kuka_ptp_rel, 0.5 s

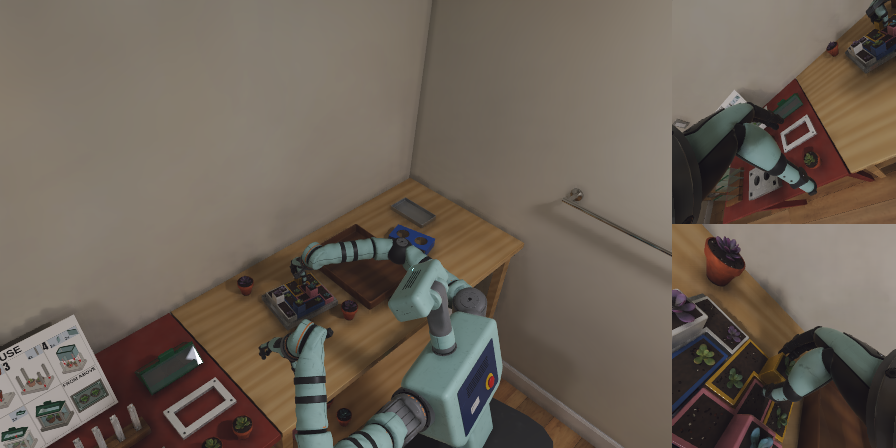R joints 108 43 -74 69 89 -98 101, 727 -134 58, -1 -4 -100, 94 -35 0, 44, tips 12 11 105, 18 68 105, 3 68 105. L joints 39 112 33 110 151 -122 81, 412 341 314, 0 0 -100, -100 0 0, 81, tips 13 10 103, 18 -89 104, 3 -90 105. Torso joints 107. Base. Camera -187 1010 1500, 43 -64 -63, -82 -57 3

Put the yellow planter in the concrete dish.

R: PTP_REL {A1 7.36, A2 1.79, A3 0.81, A4 -0.18, A5 8.69, A6 -7.50, A7 0.34}
R: GRIP(59.8)
R: SET_thumb({thumb_x -0.1, thumb_y -7.5, thumb_z 0.0})
R: SET_index({index_x 0.0, index_y 7.6, index_z 0.0})
R: SET_middle({middle_x 0.0, middle_y 7.9, middle_z 0.0})
L: PTP_REL {A1 -0.13, A2 -0.12, A3 -0.08, A4 0.18, A5 -0.21, A6 0.19, A7 -0.03}
SET_torso({t1 0.9})
